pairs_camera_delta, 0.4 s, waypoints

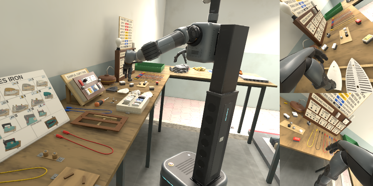R 411 -319 1867, -5 96 29, -83 -19 52, 96, tips 17 -13 122, 29 106 123, 6 107 125, -18 107 121. L -93 -123 1485, -6 95 31, 25 32 -91, 72, tips 17 -2 123, 28 -91 125, 6 -91 124, -13 -40 67. Base. Camera 463, 6 -95 -30

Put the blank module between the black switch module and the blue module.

R: position x=+0 y=+1 z=+0 rotation rx=-0.1 ry=+0.0 rz=+0.0 thumb thumb_x=+0 thumb_y=+0 thumb_z=+0 index index_x=+0 index_y=+0 index_z=+0 middle middle_x=+0 middle_y=+0 middle_z=+0 ring ring_x=+0 ring_y=+0 ring_z=+0 | L: position x=+13 y=-34 z=+113 rotation rx=-1.9 ry=+26.9 rz=+8.0 thumb thumb_x=-1 thumb_y=+0 thumb_z=+0 index index_x=+0 index_y=+0 index_z=+0 middle middle_x=+0 middle_y=+0 middle_z=+0 ring ring_x=+0 ring_y=+0 ring_z=-1 | base forward=+0 left=+0 turn_left=+0.0
